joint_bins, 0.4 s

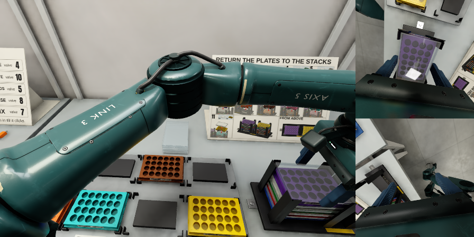R joints 106 101 -83 131 -76 109 -61, 260 -402 166, 0 1 -100, -100 -5 0, 104. L joints 97 -17 -89 65 -84 93 10, 396 -173 121, 1 2 -100, 96 30 1, 85. Torso joints 362. Base. Head 21 39. Camera 110 30 443, 73 27 -62, 35 -94 0

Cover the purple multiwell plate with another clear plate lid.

128 128 128 128 128 128 128 240 125 128 125 129 126 125 128 175 128 128 128 128 128 128
